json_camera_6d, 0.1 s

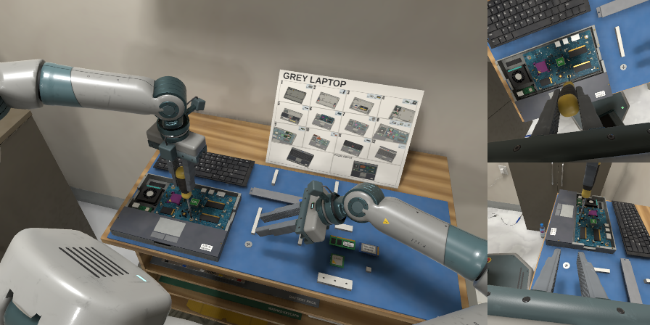R 50 153 906, -76 28 59, 27 -69 67, 32. L -150 51 927, 0 70 72, 90 32 -31, 29. Base. Camera 1696, 0 -70 -72
{"right": {"position": [0.050, 0.153, 0.906], "rotation": [-0.590, -0.674, -0.444, 0.274, -0.685, 0.675], "gripper": 0.032}, "left": {"position": [-0.150, 0.051, 0.927], "rotation": [0.441, -0.645, 0.624, 0.897, 0.315, -0.309], "gripper": 0.029}, "base": [0.000, 0.000, 0.000]}

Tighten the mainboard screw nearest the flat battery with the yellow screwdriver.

{"right": {"position": [0.050, 0.153, 0.906], "rotation": [-0.590, -0.674, -0.444, 0.274, -0.685, 0.675], "gripper": 0.032}, "left": {"position": [-0.151, 0.051, 0.929], "rotation": [0.894, -0.323, 0.309, 0.447, 0.638, -0.627], "gripper": 0.020}, "base": [0.000, 0.000, 0.000]}
